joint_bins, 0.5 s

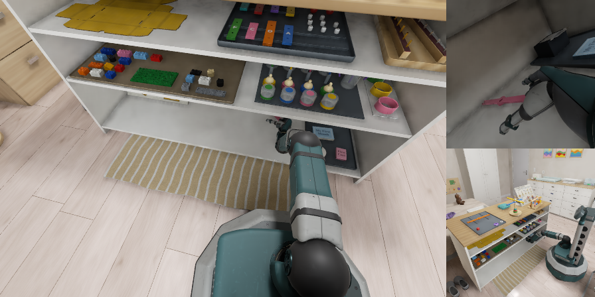R joints 7 92 58 -47 82, 839 -56 119, 83 50 -25, 52 -86 -2, 71, tips 15 -12 123, 15 104 124, 6 44 80. Torso joints 12. Base. Head 5 55. Camera 12 179 953, 57 5 -82, 9 -100 0

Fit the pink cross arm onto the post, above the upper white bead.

130 128 123 143 124 136 128 139 129 128 115 129 128 128 125 128 128 128 128 128 128
